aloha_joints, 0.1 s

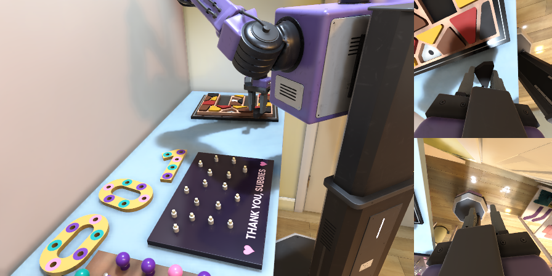R joints 163 0 -21 134 20 -35 -9, 353 -349 143, 0 0 -100, -21 -98 0, 33. L joints 127 18 45 127 -60 -54 39, 344 67 76, 0 -1 -100, -90 -44 1, 38. Torso joints 741. Base. Camera -459 569 473, 82 -29 -49, -37 -93 -6
[2.208, 0.318, 0.791, 2.212, -1.045, -0.944, 0.676, 0.40, 2.847, 0.004, -0.361, 2.344, 0.353, -0.607, -0.151, 0.35, 0.741, 0.000, 0.000, 0.000]

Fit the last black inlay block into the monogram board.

[2.089, 0.477, 0.848, 2.033, -1.001, -1.146, 0.003, 0.00, 2.848, 0.003, -0.361, 2.343, 0.353, -0.610, -0.150, 0.35, 0.741, 0.000, 0.000, 0.000]
